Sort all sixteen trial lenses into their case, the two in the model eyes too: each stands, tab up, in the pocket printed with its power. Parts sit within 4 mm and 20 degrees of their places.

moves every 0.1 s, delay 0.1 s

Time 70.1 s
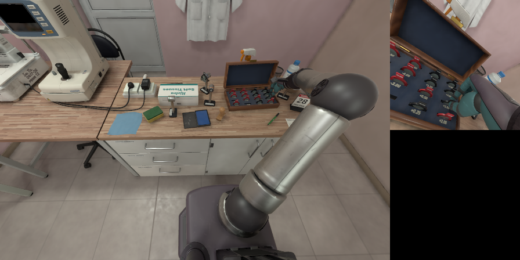C555 R611635411500600509505491599000t514536625i517551626m507544566r490541559l479541553e578550306 E497554

Rt500499500i499507499m500500506r500499504
Rt501501500i500501499m500500502r500500504
R500496499i500497500m499500502r500500502l500500502
R500491499m499500502r500500502
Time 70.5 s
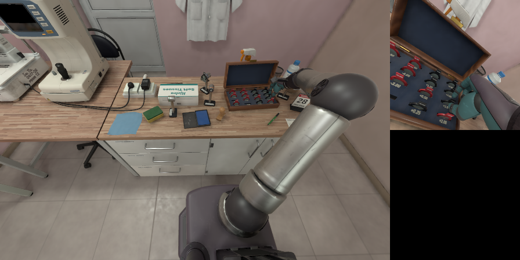C555 R611635411500600509505491599004t515533624i515561625m507544572r490540563l478541556e578550306 E497554

R494485499t500501500r500500502
R483479498m500500502l500499501
R470480497500499500500l501498502
R461485496
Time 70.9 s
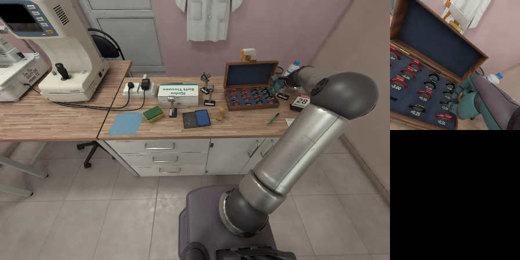C555 R610632411499600509505491599002t515535624i516559626m506544574r490540566l478540558e576548305 E497554

R460495496
R465503497500499500500
R475508497
R486510498
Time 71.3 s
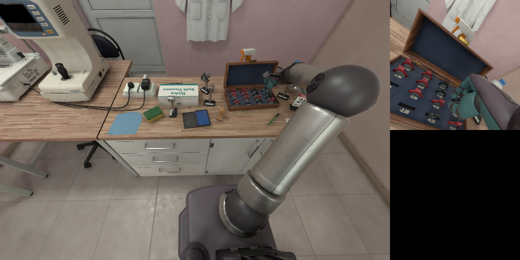C555 R598629410500600509504491600001t515535624i516559626m506543574r490540566l479539560e570543303 E497554

R494508499
hold
hold
hold
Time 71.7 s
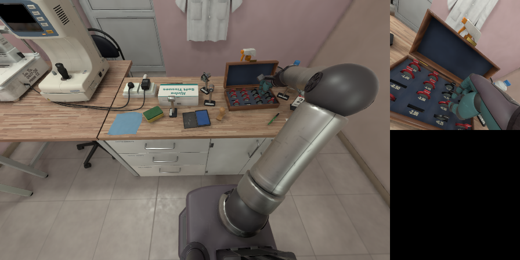C555 R594631410499600509503491600001t515535624i516559626m506543574r490540566l479539560e569543303 E497554

hold
R500506499t500504500i501495500
R500511499
R500512499t500504500i501494500
R500508499t500504500i501495500
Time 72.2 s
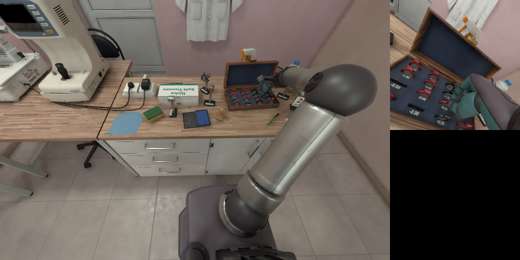C555 R594633410499600509503491600000t515537624i516556626m506543574r490540566l479539560e570544304 E497554

Rt500504500
R500500499t500502499
R500495499t501505498i501493497m500500497r500500497l500500498
R499489499l500500497
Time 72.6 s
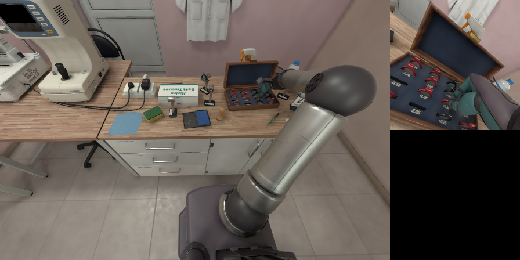C555 R594635410499600509503491600000t515539625i517554626m506543574r490540566l479539560e570544304 E497554

R496478497t501507498i501493498m500500497r500500497
R491471495i500494498m500500497r500500497l501500497
R480471488m500500497r500500497
R469477481m500500497l500501498
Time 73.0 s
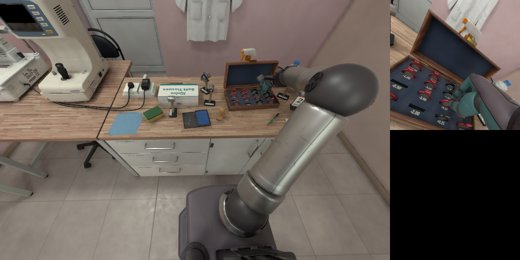C555 R594630409499600509503491600000t515539624i517552626m506544571r490540563l479539557e568542302 E497554

R463487477
R464495478m500501498r499501498l500501499
R471504483499500500500
R480509488
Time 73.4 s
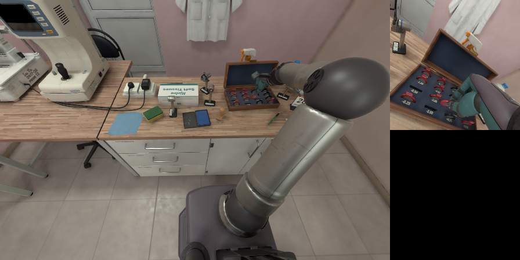C555 R582627405499600509502491600000t515538625i517550625m506544567r490540560l479540554e561539297 E497554

R488511493
R495510496
hold
hold
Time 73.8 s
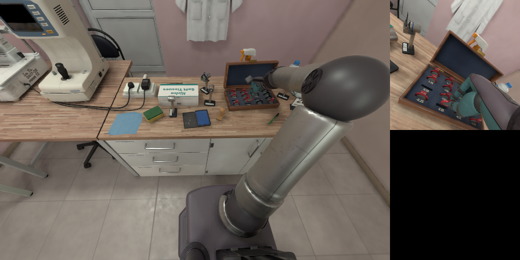C555 R577630402499600508502492600000t515538625i517550625m506545567r490541559l479540554e559537296 E497554

hold
hold
R500500500499501500500t502509498i500497499r500501499
R501501501497502501500
R500504501
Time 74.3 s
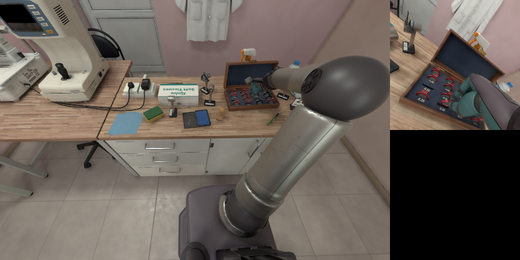C555 R577631402499600508502492600000t515538625i517550625m506545567r490541559l479540554e559538296 E497554

R500507501
R500511499
R500513499
R500513499
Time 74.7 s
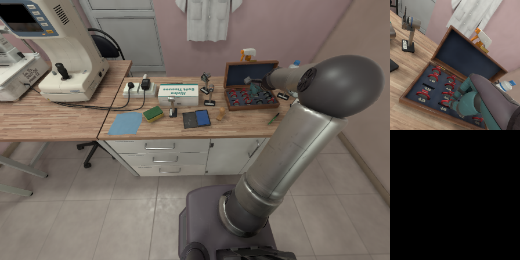C555 R577633402499600506504495600000t515539625i517551625m506545567r490541559l479540554e559538298 E497554

R500512499
hold
hold
hold
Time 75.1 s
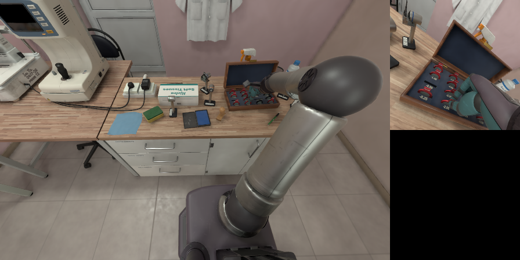C555 R577637402499600505504495600000t515539625i517551625m506545567r490541559l479540554e560539299 E497554

hold
Rt501504499i500498500
Rt500499500i500501500
Rt500498500i500502500
Rt500495500i500503501
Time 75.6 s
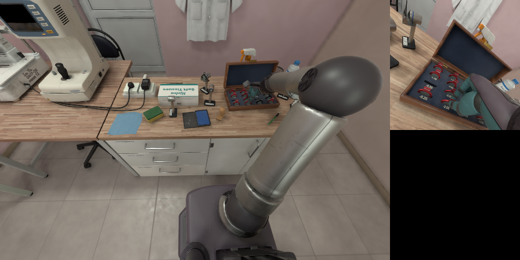C555 R577637402499600506504494600000t515539625i516552626m506545567r490541559l479540554e560539300 E497554

Rt500493499i499509500m500500502r500500502l500500501
Rt500495500i499506500m500499505r500499504l500499503
Rt500500499i499503499r500499505l500499504
Rt500502500m500499504r500499505l500499504
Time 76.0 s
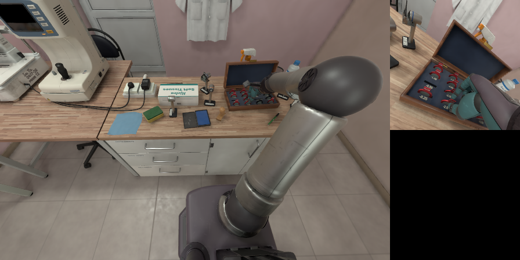C555 R577637402499600506504494600004t515532625i516559626m506544569r490541561l478540555e560539300 E497554

R500497499m500500502r500500502l500500502
R500491499m500500502r500500502l501500502
R505483504t500501500
R514476511m500500501
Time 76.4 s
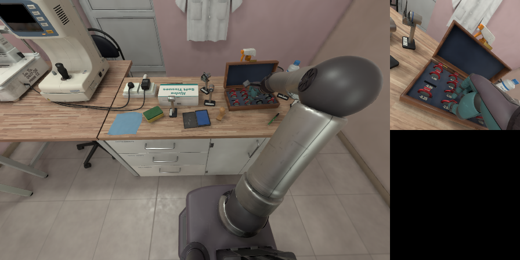C555 R577636402499600506504495600002t515534625i516559626m506544573r490540565l478539559e560539299 E497554

R528476522501500500500m500500501
R541480533
R551487540502499500500
R554494543
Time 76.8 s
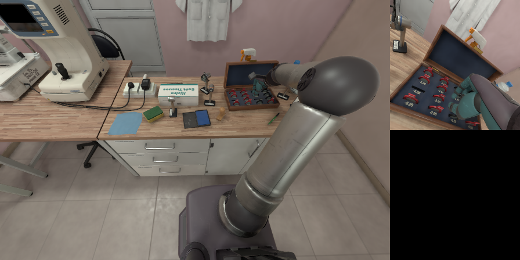C555 R584629408499600506504494600002t515535624i516559626m506543574r490540566l479539560e562541302 E497554

R551500541502499499500
R546504537502499499500
R537508530
R529511523
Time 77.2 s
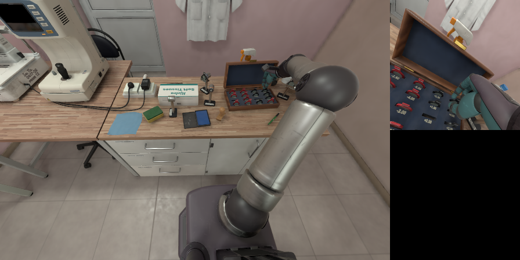C555 R602626420499600507504493600002t515535624i516559626m506543574r490540566l479539560e571549311 E497554

R519512515
R511511508
R505508503
hold
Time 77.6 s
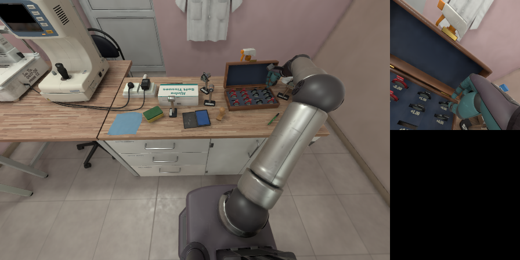C555 R610630427499600508503492600002t515535624i516559626m506543574r490540566l479539560e576558317 E497554

hold
R499500499
hold
hold
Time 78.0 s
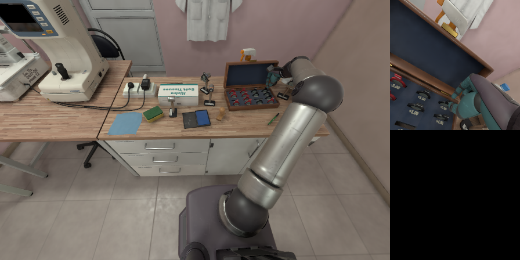C555 R610631427499600508503492600002t515535624i516559626m506543574r490540566l479539560e577558318 E497554

R499506499t500505500i501494500
R500511499
R500512499t500505500i501494500
R500508499t500505500i500495500
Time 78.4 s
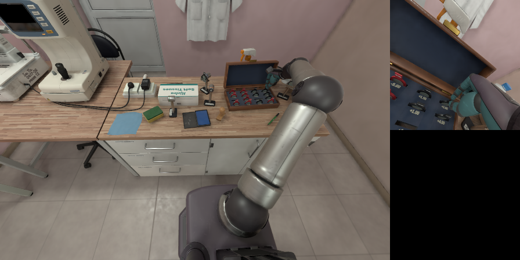C555 R610634427500600508503492600000t515539625i516555626m506543574r490540566l479539560e577559318 E497554

Rt500503499l500500499
Rt501505498i501493497m500500497r500500497l500500498
R500495499l500500497
R499490499t501510497i501493498m500500497r500500497
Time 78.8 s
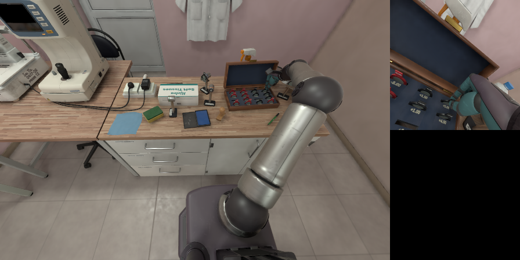C555 R610635427499600508503492600000t515539625i516552626m506543574r490540565l479539559e577560318 E497554

R499478499t501510498i501496499m500500497r500500497l501500497
R496469496m500500497r500500497
R488464486
R478465475i501493498m500500497r500501498l500501499
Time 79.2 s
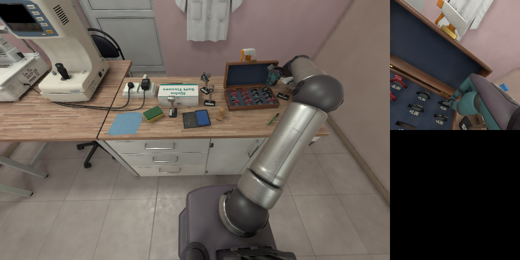C555 R610629426499600508503492600000t515540625i517552626m506544569r490540561l479539555e576558317 E497554

R470476466
R467488463
R469501465
R473509470
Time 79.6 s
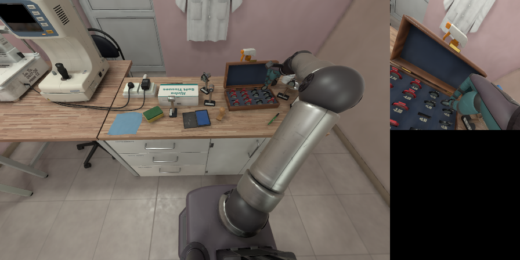C555 R601621417500600509503491600000t515540625i517552626m506544567r490541560l479540554e570547308 E497554

R481515479
R488517487
R494515493
R498511497
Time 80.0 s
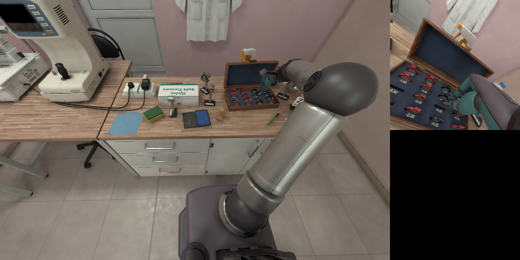C555 R593628412500600509502491600000t515540625i517552626m506544567r490541560l479540554e568544304 E497554

R499506498
R500503499
hold
hold
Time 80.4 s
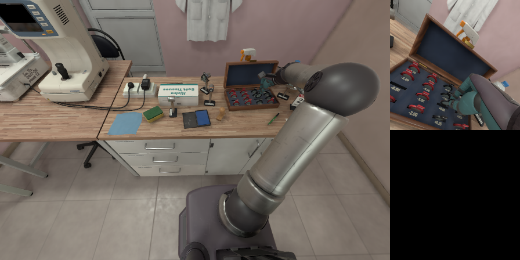C555 R594628410499600508503492600000t515540625i517552626m506544567r490541560l479540554e568542303 E497554

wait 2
R500499499499502499500t502508497r500501499l500501499
R500500499499504497500
R500501499499504497500
R499502499
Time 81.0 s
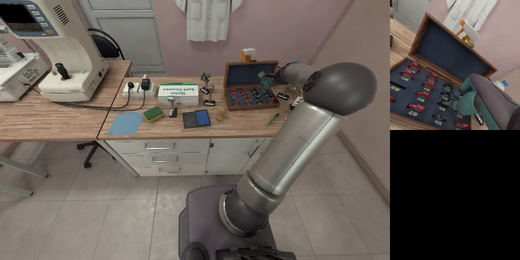C555 R594629410500600508505492600000t515540625i517552626m506544567r490542559l479541554e567542303 E497554

R500504499
R499505499
R500509499
R500512500
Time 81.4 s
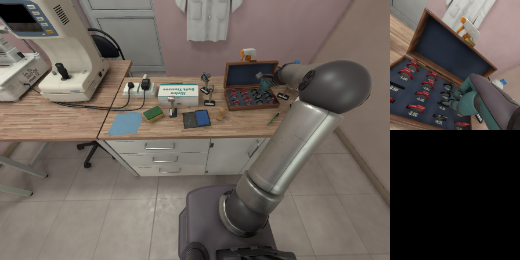C555 R595630409502600507507493599000t515540625i517552626m506544567r490542559l479541553e566542304 E497554

R500513500
R500512500
hold
R500503499
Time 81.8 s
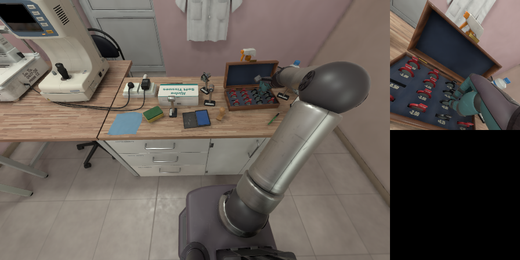C555 R594634410502600507507493600000t515540625i517552626m506544567r490542559l479541553e567543305 E497554

hold
hold
Rt501507498i500495498
Rt500502500i500498500
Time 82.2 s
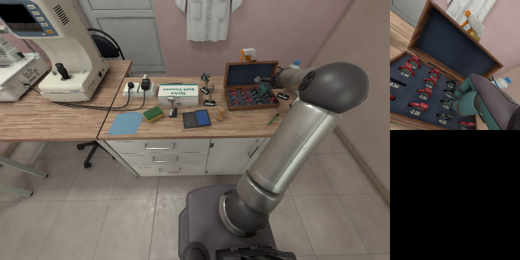C555 R595635410502600507507493599000t515540625i517552626m506544567r490542559l479541553e567544305 E497554

Rt500499500i500501500
Rt500497500i500503500
Rt500495500i500505500
Rt500494499i499507499m500500503r500499503l500500502
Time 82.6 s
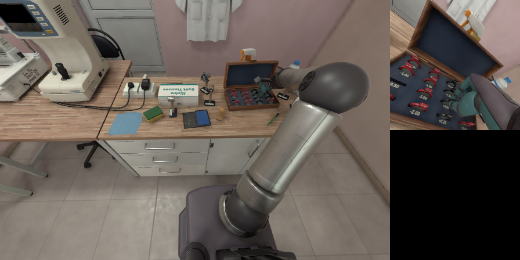C555 R594635410502600507507493599000t515538625i517554626m506544567r490542559l479541553e567544305 E497554

Rt500497500i499504500m500501504r500499505
Rm500501504l501498503
Rt501501500m500500502r500499504l501498503
R500495499t500501500m500500502r500500502l500498503
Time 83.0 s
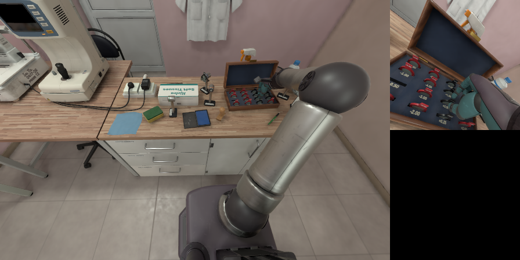C555 R595635410502600507507493599003t515534625i516560626m506544571r490541563l479540556e567544305 E497554

R500490497m500500502r500500502l500500502
R500484491501499501500m500500502l500500502
R501482483501498501500m500500502
R501487478501497502500
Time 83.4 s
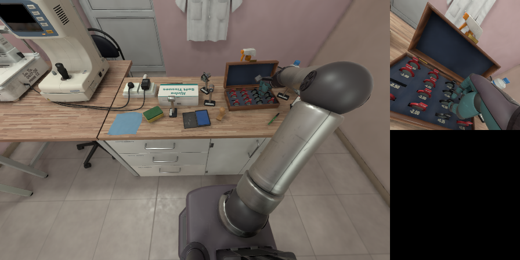C555 R595632408502600508506492599002t515534625i516559626m506544573r491540566l479539559e567543304 E497554

R502495477501496502500
R501502483
R501506490
hold
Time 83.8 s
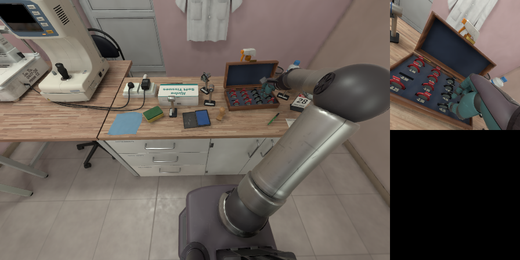C554 R595630403500600509503491600002t515534625i516559626m506544574r491540566l479539560e569540298 E497554

hold
hold
hold
R500506499500500501500t500506500i501494500
R501512499
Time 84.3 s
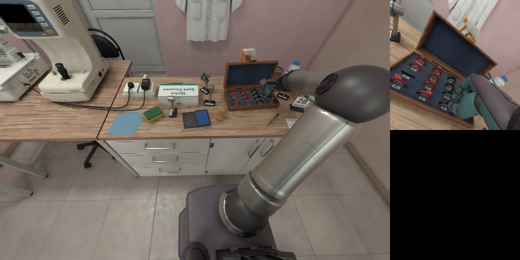C555 R595631402500600509503491600002t515535625i516559626m506544574r491540566l479539560e570540297 E497554

R501513499t500506500i501493500
Rt500503499
R500503499t501507497i501492497m500499498r500500498l500500498
R499500499m500500497r500500497
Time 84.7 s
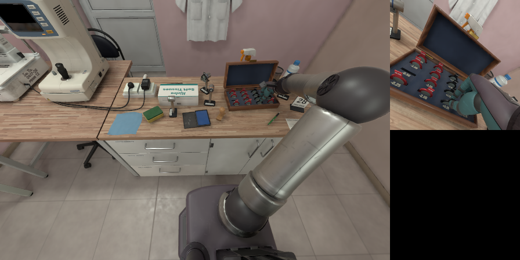C555 R595635402499600509503491600000t515540625i516554626m506544574r491540566l479539560e571542298 E497554

R499495499t501507498i501493498m500500497l501500497
R499487500m500500497r499500497
R501473501m500500497r499500497l501501497
R504462506m500500497
